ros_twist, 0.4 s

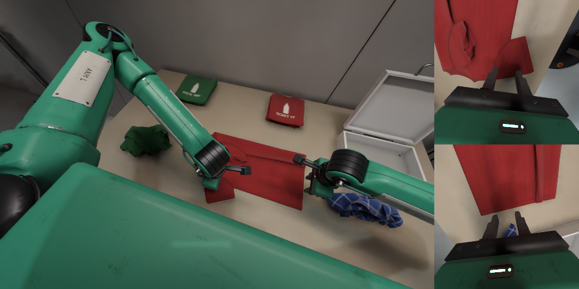R 445 -202 888, 20 0 -98, 98 1 20, 38. L 357 109 887, 19 0 -98, -98 -1 -19, 40. Base. Head 20 55. Camera 122 24 1460, 54 20 -82, 34 -94 0

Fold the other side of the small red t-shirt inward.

right_twist: {linear: {x: -0.087, y: 0.000, z: -0.053}, angular: {x: -0.01, y: 0.36, z: 0.00}}
right_gripper: {position: 0.041}
left_twist: {linear: {x: -0.090, y: -0.001, z: -0.051}, angular: {x: -0.01, y: 0.37, z: 0.00}}
left_gripper: {position: 0.040}
cmd_vel: {linear: {x: 0.000, y: 0.000}, angular: {z: 0.000}}
head: {pan: 0.00, tilt: 0.00}
